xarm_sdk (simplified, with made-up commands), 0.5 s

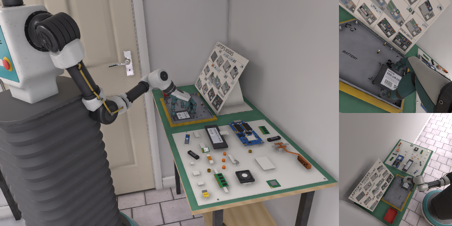R 505 -288 34, 1 2 -100, 71 -70 -1, 74, tips 15 2 124, 24 91 125, 6 92 125, -10 41 59, -22 40 53. Base. Camera -476 -955 642, 71 54 -46, 58 -81 -7
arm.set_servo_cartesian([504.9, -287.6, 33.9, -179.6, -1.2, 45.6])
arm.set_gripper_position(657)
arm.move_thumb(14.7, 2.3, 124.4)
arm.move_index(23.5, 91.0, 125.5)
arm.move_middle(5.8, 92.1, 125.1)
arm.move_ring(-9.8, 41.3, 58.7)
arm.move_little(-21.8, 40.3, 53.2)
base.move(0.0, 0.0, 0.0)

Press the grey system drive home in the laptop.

arm.set_servo_cartesian([505.5, -287.5, 35.8, -179.9, -0.1, 45.6])
arm.set_gripper_position(424)
arm.move_thumb(14.8, 15.0, 124.4)
arm.move_index(23.5, 76.4, 125.5)
arm.move_middle(6.0, 76.4, 125.2)
arm.move_ring(-10.0, 39.9, 65.9)
arm.move_little(-20.9, 38.7, 59.1)
base.move(0.0, -0.2, 0.0)
